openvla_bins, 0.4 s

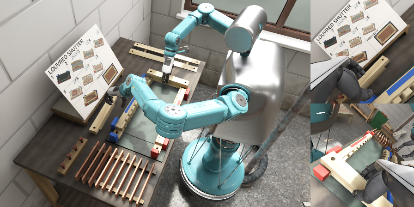R 73 -148 1412, 2 53 85, -37 79 -49, 34, tips 16 23 124, 22 71 126, 5 71 125. L -186 0 1191, -7 65 76, 93 32 -19, 45, tips 15 -17 124, 21 -77 125, 4 -77 126. Base. Camera 1040, 7 -65 -76

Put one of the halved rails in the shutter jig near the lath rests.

126 131 133 128 124 131 50 128 129 128 128 127 127 128 128 128 128 128 128 128 128 128 121 128 128 128 128 128 128 128 128 128 128 128 128
